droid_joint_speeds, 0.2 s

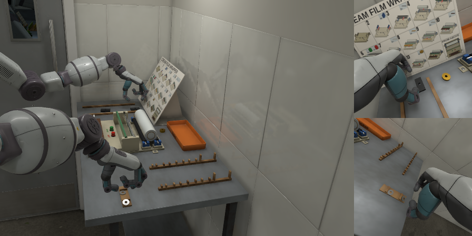R joints 84 68 -94 117 33 -53 70, 630 -308 871, 0 -1 -100, 100 1 0, 19, tips 24 31 133, 25 86 135, 9 54 93. L joints 48 30 10 68 41 -72 -14, 810 548 857, 1 -21 -98, -100 -4 0, 37, tips 22 -18 142, 23 -97 144, 9 -54 93. Torso joints 518. Base. Camera 523 -1140 1476, 28 88 -39, 96 -28 5

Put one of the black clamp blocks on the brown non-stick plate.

[0.00, 0.00, 0.00, 0.00, 0.00, 0.00, 0.00, 0.84, 0.000, 0.000, 0.000, 0.000, 0.000, 0.000, 0.000, 0.000, 0.000, -0.05, -0.04, -0.01, 0.00, -0.02, 0.06, 0.00, 0.68, 0.000, 0.000, 0.000, 0.000, 0.000, 0.000, 0.000, 0.000, 0.000, 0.000, 0.000, 0.000, 0.00]
